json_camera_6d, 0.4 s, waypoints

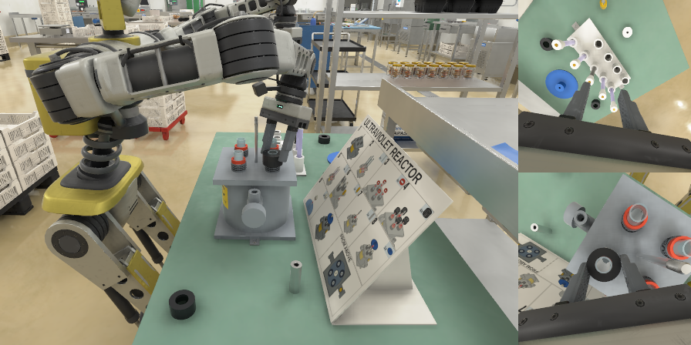R 36 -46 787, -25 94 22, -69 -33 64, 47. L 80 -347 1104, 0 89 45, -62 -36 70, 44. Base. Camera 523, 1 -89 -45
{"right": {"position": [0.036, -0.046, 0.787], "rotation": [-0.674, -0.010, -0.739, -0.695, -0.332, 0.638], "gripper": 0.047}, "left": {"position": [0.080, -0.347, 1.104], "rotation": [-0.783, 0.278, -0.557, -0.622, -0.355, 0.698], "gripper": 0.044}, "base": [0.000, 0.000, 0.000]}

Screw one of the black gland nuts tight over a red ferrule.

{"right": {"position": [0.037, -0.044, 0.786], "rotation": [-0.786, -0.075, -0.613, -0.544, -0.386, 0.745], "gripper": 0.037}, "left": {"position": [0.080, -0.347, 1.104], "rotation": [-0.783, 0.278, -0.557, -0.622, -0.355, 0.698], "gripper": 0.044}, "base": [0.000, 0.000, 0.000]}
